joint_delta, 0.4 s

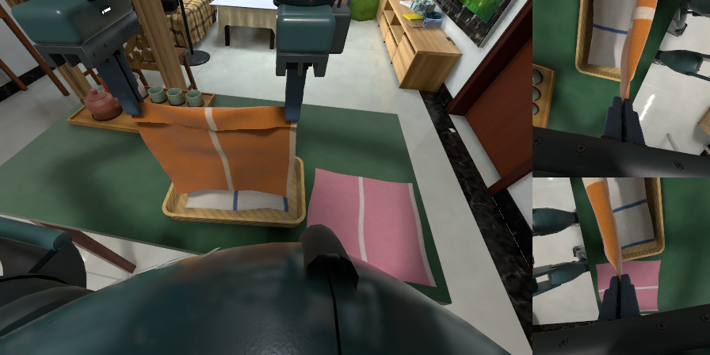R joints 118 10 -88 94 -62 95 -13, 362 33 279, 1 0 -100, 99 15 0, 3. L joints 117 64 -83 121 -62 109 -18, 328 254 281, -1 0 -100, -99 -15 1, 3. Torso joints 285. Base. Head 12 52. Camera 103 15 456, 60 13 -79, 21 -98 0

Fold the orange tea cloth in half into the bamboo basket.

R500498500498500500500502 L499504501501500497498502 B500529500
